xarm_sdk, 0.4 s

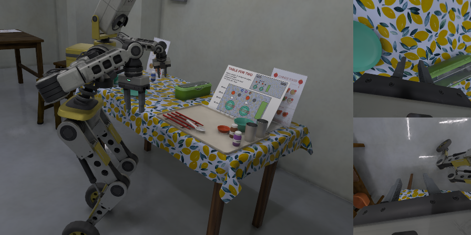R 270 -400 247, 8 -5 -100, -84 53 -9, 56. L 267 530 132, 6 33 -94, 94 30 17, 32. Base. Camera 467 -1417 646, -4 92 -38, 99 8 9
right.set_servo_cartesian([270.1, -400.1, 246.7, -174.6, 0.1, -121.9])
right.set_gripper_position(435)
left.set_servo_cartesian([266.8, 529.7, 132.2, 169.9, -16.9, 110.4])
left.set_gripper_position(248)
base.move(0.0, 0.0, 0.0)

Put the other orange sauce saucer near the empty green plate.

right.set_servo_cartesian([270.2, -400.1, 246.8, -174.5, 0.2, -121.9])
left.set_servo_cartesian([353.7, 449.4, 134.0, 166.4, -13.3, 101.5])
